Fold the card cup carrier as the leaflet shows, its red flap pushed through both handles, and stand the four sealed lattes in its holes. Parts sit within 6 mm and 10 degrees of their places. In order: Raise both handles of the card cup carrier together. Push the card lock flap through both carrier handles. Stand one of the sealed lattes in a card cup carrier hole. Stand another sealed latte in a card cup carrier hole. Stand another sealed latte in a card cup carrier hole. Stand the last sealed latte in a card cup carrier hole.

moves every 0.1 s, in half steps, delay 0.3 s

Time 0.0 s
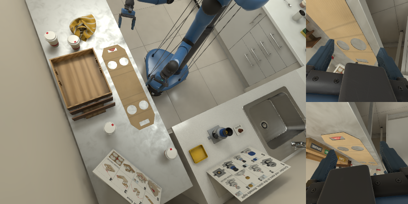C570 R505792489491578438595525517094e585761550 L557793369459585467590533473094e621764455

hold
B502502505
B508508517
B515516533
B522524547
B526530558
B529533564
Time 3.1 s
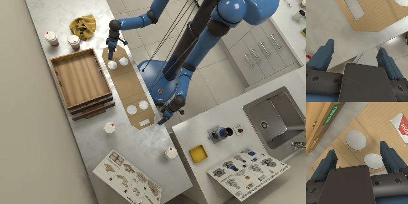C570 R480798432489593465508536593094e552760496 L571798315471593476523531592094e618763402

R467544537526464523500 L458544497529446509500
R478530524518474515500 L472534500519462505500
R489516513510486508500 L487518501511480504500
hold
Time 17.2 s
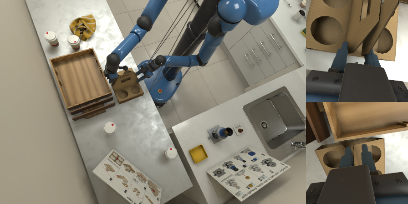C570 R482786376489599489458505591022e533726449 L529801389438573471458500591038e644762419

R500500500
hold
hold
R495506490493500502478
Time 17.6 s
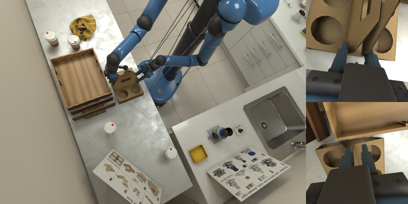C570 R483786376489599489458505591022e533726449 L529801389438573471458500591038e644762419

R489514479485502505500
R490522477485502505500
R495526479488500504500
R499520487492500503500
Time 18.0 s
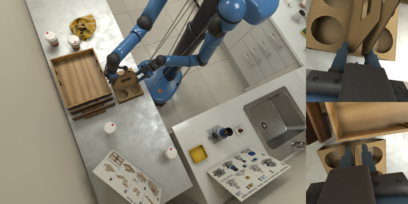C570 R482787374488598486458508590022e533726449 L529801389438573471458500591038e644762419

R502514494
R506506500
R509500504
R513500505
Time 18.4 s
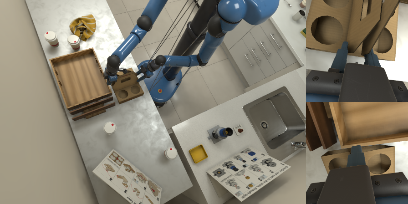C570 R481792370485597479458513590000e533727450 L529801389438573471458500591038e644762419

R516500508
R516500508
R518500509
R518500509
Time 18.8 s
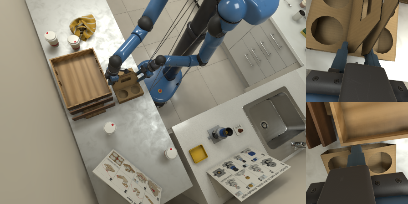C570 R483792371485596478458514590000e535730451 L529801389438573471458500591038e644762419

R517500506
hold
R502500501
R491494501
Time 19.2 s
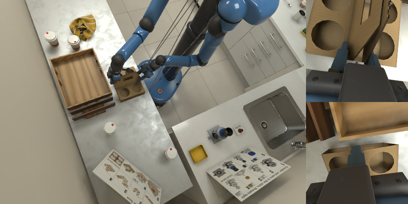C570 R486792373485596478458514590000e537734453 L529801389438573471458500591038e644762419

R483488500
R485490499
hold
hold
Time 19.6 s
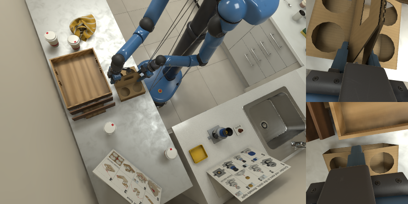C570 R486791373485596478458514590000e538734454 L529801389438573471458500591038e644762419

hold
R494496521499486504500 L500502500500500500490
R489492541498474506500 L500502500500500500490
R490494531499480504500 L499500502500500500490
hold
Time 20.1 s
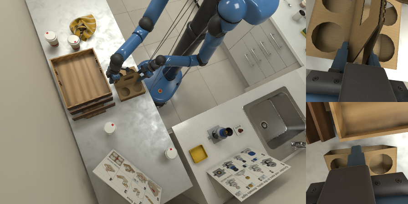C570 R485791373485596478458514590000e537733453 L529801389438573471458500591038e644762419

R500500500 L500500500500500500490
L501500498500500500490
L501500498500500500490
hold
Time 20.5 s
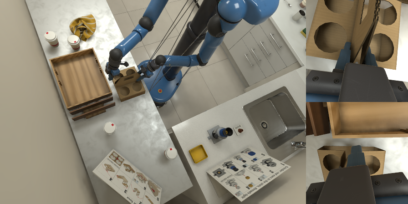C570 R483789379485596475446513583000e537738459 L529801389438573471458500591028e644762419

L499502502500500500491
L499502502500500500491
L500500500500500500491
hold
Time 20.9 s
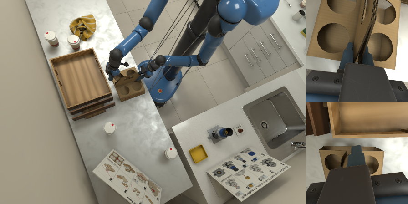C570 R483790378485596476447513584000e537738459 L529801389438573471458500591018e644762419

L500500500500500500495
L500500500500500500495
L500500500500500500495
hold
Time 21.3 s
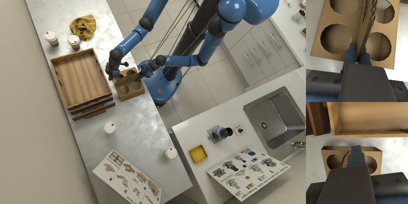C570 R483790379485596476447513584000e537738459 L529801389438573471458500591010e644762419

hold
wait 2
R512498513498482506500
R525494529496462509500
R537494544497446514500 L500500500
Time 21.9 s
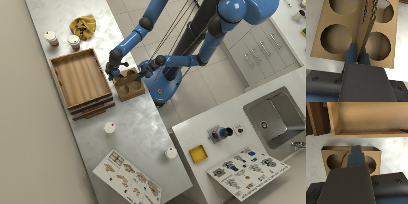C570 R483790378485596476447513584000e537738459 L529801389438573471458500591007e644762419

R545492551495436518500
R546496552494430517500
R545502545494426515500
R532518527491426512500
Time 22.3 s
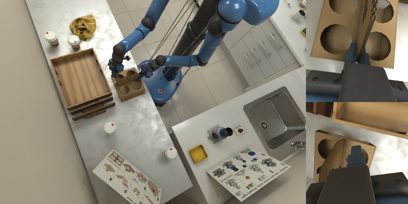C570 R489788386486594469422509562000e542746466 L529801389438573471458500591007e644762419

R518534509488426508500
R506550490486426503500
R499560476485430501500
R501568464489454500500
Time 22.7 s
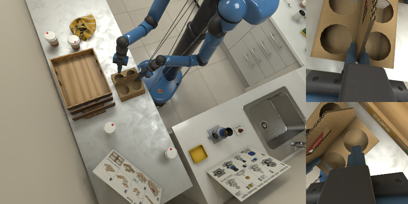C570 R498790394497590457401502511000e548755479 L529801389438573471458500591007e644762419

R510570457496478500500
R515556461
R513540471
R509532478
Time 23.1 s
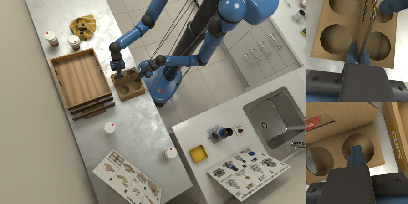C570 R498805387516586452405500469000e543752476 L529801389438573471458500591007e644762419

R505528482
R504518491
L501500498
R503510499510500502500 L504502489
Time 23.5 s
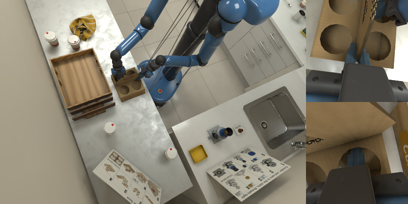C570 R501814381516586452406500467000e540748471 L529801389438573471458500591007e644762419

R503510499518500505500 L510502478
R503510499521500506500 L513502473
R504510500519500507500 L511500476
L504500489
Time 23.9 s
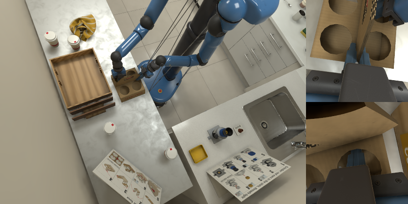C570 R501814380515588456406500467000e540746469 L529801388438573471458500591007e644762419

R501504503499500497500 L499502502
R498482510497500497500
R495452519498502499500 L497500501
R494422528500510500500
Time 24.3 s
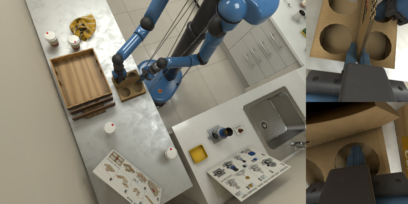C570 R501815380512593464406499467000e540744464 L531801384438573471458500591007e644762421

R495410535499524497500
R500412532498546493500
R510424525498566484540
R522440510497570469500
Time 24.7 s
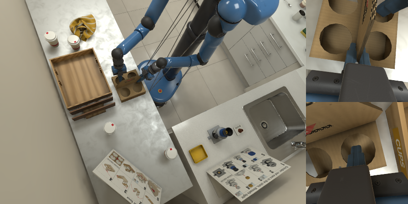C570 R500802385511592462404500472000e542748470 L531801385438573471458500591007e644762421

R529452498494566455500
R530458488492562448500
R531460486491560445500
R529458485491558445500
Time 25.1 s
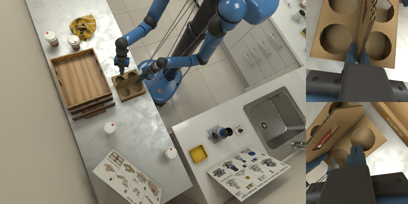C570 R503787389507589456403517519008e546753476 L531801385438573471458500591007e644762421

R529462485491558445500
R530472477485554443500
R530488471478546446500
R522510466474526462500
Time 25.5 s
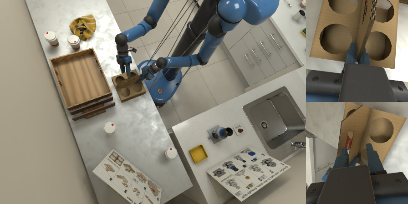C570 R510778386519580443436554555040e547754478 L531801385438573471458500591007e644762421

R514526469474508479500
R505522482484502492500
R500508494494500498500
hold
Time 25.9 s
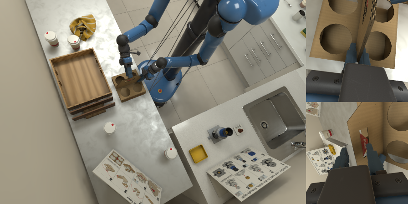C570 R515777379526562426474579556040e550757483 L531801385438573471458500591007e644762421

R500500500
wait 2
R504508489
R509514478 L499500502
R509514478
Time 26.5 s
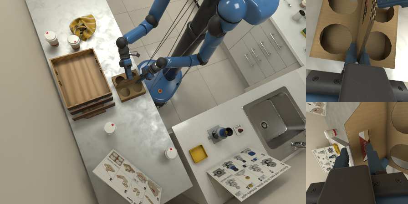C570 R516779378527557423476582552040e550757484 L531801385438573471458500591007e644762421

R506512483
R504506489
hold
hold
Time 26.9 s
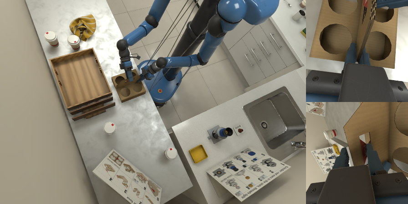C570 R517781374527558423476582553041e550756482 L531801385438573471457500590007e644762421

R501502496498500499460
hold
hold
hold
hold
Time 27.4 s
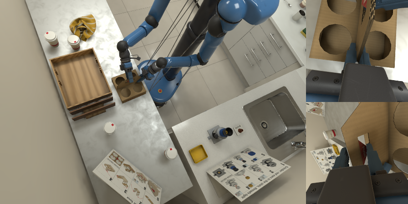C570 R517782374528558423476582553040e550756481 L531801385438573471457500590007e644762421

R502498494
R501506498496500499500
R501504496484500492500
R502500494469500486500
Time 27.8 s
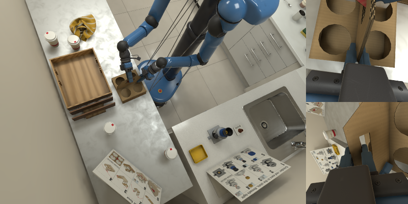C570 R517782373527558423476581553022e550756481 L531801385438573470457500590008e644762421

R502498494461500483500
R501496496460500481500 L499498504
R501496496462502481500
R501496496462502481500
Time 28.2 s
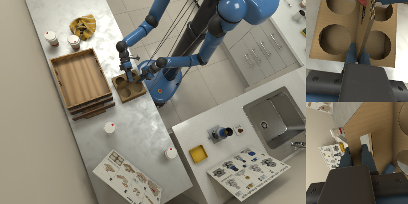C570 R517781373531545417481589541023e550757483 L531801384439573470457501590007e644762420

R500494500462502481500
R499494502464502482500
R499496504470502484500
R499496504476500489500
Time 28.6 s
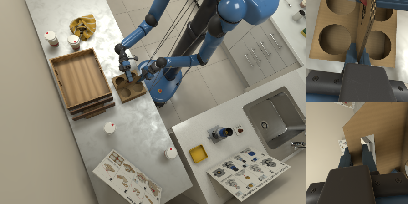C570 R517780373536518408492598516024e550757485 L531801384439573470457501590007e644762420

hold
hold
hold
R499502504496500499518 L501500503502502501507
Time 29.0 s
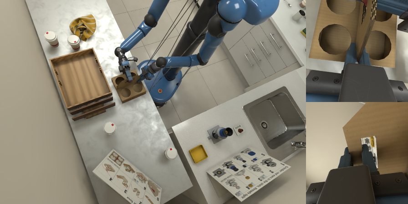C570 R517779373536498407501600498024e548757484 L531801385439573470457501590008e644762420

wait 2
R499502502496500499500
hold
R502498501
L500498500502500501519
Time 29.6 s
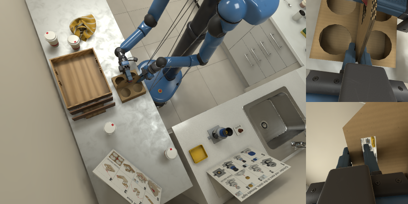C570 R517779373535497406501600498037e548756484 L531801385439573470457501590015e644762420

hold
hold
L500500500
R497500507 L502496501
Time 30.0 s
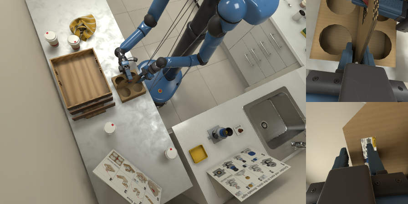C570 R517779373535496406502600496042e548756484 L531801385438573471458500591029e644762421

R490500520 L507488503501500498500
R481494540506500502500 L520472510502498494500
R471484559514500508500 L536454518504498491500
R469478570530500516540 L547442522505500487526
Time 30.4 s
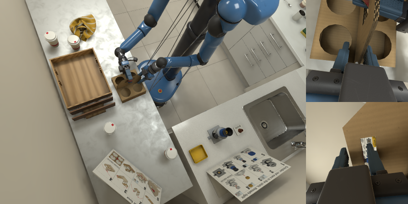C570 R517779374535496407502600496042e548757484 L531801385438573471458500591034e645762421

R470476572546502526540 L556436526505502487500
R464482576554506533540 L552444520504510489540
R457494589557512537540 L536462505502522494540
R452504597557516537540 L520480497501522498540
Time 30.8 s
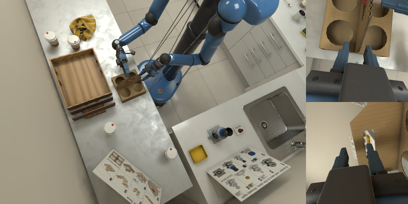C570 R511776385535510407495600509042e551759492 L538792388443578473457500590034e648761421

R448506602555518536531 L507492498500510500532
R447506604553522535500
R447504604550526536500
R447502604548532536500
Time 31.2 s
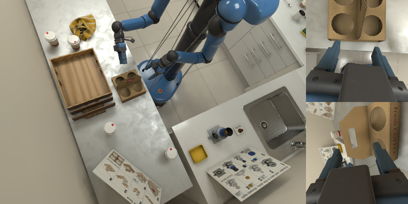C570 R503774405519555418473583549078e555761498 L546783390444581481468500595076e651759424

R449498605547538535500
R449496605544542536500
R450494603541544537500
R452492602538546536500
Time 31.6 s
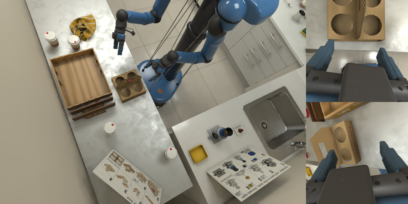C570 R491775428486582445469550581094e559763501 L546782390444581482469500595094e652759425

R453488600533548536500
R460488587528542532500
R470492566522532526500
R482496540513520516500
